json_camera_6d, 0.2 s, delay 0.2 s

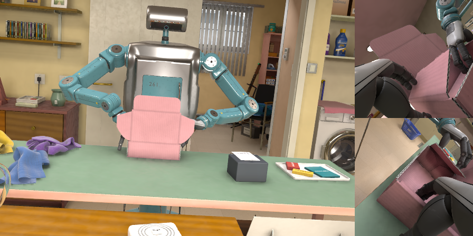R -200 135 1629, -10 99 13, 100 9 3, 90, tips 15 -6 125, 21 99 125, 4 99 125. L 10 94 1609, -47 80 -37, 40 57 72, 61, tips 15 -9 124, 21 -85 125, 4 -85 125. Base. Camera 460, 8 -98 -18
{"right": {"position": [-0.200, 0.135, 1.629], "rotation": [-0.022, -0.133, 0.991, 0.995, 0.093, 0.035], "gripper": 0.090, "thumb": [0.015, -0.006, 0.125], "index": [0.021, 0.099, 0.125], "middle": [0.004, 0.099, 0.125]}, "left": {"position": [0.010, 0.094, 1.609], "rotation": [-0.785, -0.188, 0.591, 0.402, 0.572, 0.715], "gripper": 0.061, "thumb": [0.015, -0.009, 0.124], "index": [0.021, -0.085, 0.125], "middle": [0.004, -0.085, 0.125]}, "base": [0.000, 0.000, 0.000]}

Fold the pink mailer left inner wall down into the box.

{"right": {"position": [-0.202, 0.144, 1.631], "rotation": [-0.021, -0.141, 0.990, 0.991, 0.126, 0.039], "gripper": 0.095, "thumb": [0.015, -0.006, 0.125], "index": [0.021, 0.099, 0.126], "middle": [0.001, 0.109, 0.126]}, "left": {"position": [0.006, 0.098, 1.606], "rotation": [-0.729, -0.187, 0.658, 0.483, 0.540, 0.689], "gripper": 0.061, "thumb": [0.015, -0.009, 0.124], "index": [0.022, -0.084, 0.126], "middle": [0.004, -0.085, 0.125]}, "base": [0.000, 0.000, 0.000]}
